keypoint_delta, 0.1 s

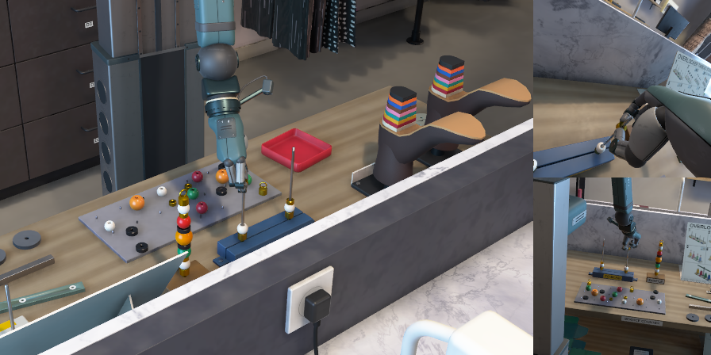R -7 902 1369, 22 98 -1, -3 0 -100, 4, tips 17 33 106, 18 59 108, 7 45 63. Base. Camera 1048, 2 54 84, 100 -4 0

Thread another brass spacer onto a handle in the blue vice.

R490511505523495486519495496t500505498i501494497m500500500 B500500500
